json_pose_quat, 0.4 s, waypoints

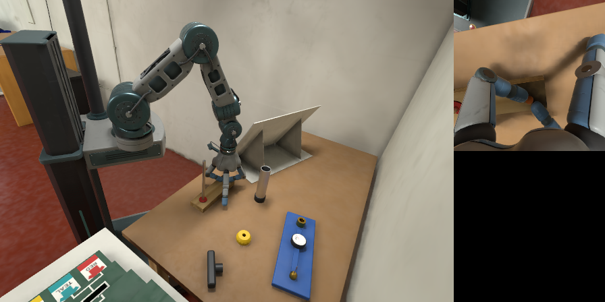R 366 -209 748, 0 0 -100, 91 -40 0, 15, tips 0 -16 128, 125 0 138, 0 17 128, -124 0 138. Base. Camera 34 -854 1372, 38 75 -54, 91 -41 8
{"arm": {"position": [0.366, -0.209, 0.748], "rotation": [0.002, 0.838, 0.546, -0.001], "gripper": 0.015, "thumb": [0.000, -0.016, 0.128], "index": [0.125, 0.000, 0.138], "middle": [0.000, 0.017, 0.128], "ring": [-0.124, 0.000, 0.138]}, "base": [0.000, 0.000, 0.000]}

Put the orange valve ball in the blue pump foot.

{"arm": {"gripper": 0.008, "thumb": [0.000, -0.013, 0.127], "index": [0.123, 0.000, 0.140], "middle": [0.000, 0.014, 0.126]}}
